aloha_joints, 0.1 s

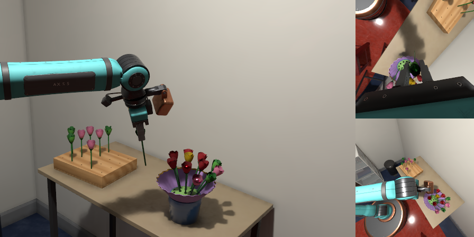R joints 41 -18 107 16 76 10, 452 -259 306, 36 3 -93, 74 60 31, 26. Base. Camera -539 -761 735, 88 34 -32, 38 -93 6
[0.712, -0.313, 1.865, 0.276, 1.331, 0.182, 0.23, 0.000, 0.000, 0.000]

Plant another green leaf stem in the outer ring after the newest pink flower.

[0.920, -0.295, 1.851, 0.376, 1.350, -0.055, 0.21, 0.000, 0.000, 0.000]
